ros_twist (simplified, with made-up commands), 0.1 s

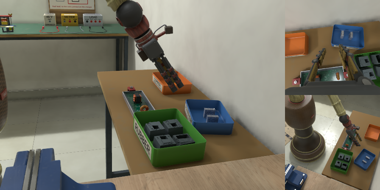R 821 -129 119, 58 2 -82, 4 -100 1, 50. Camera 580 -1003 451, 14 91 -40, 99 -13 4

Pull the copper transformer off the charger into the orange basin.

twist: {linear: {x: -0.215, y: 0.123, z: -0.002}, angular: {x: 0.05, y: 0.15, z: 0.19}}
gripper: {position: 0.050}
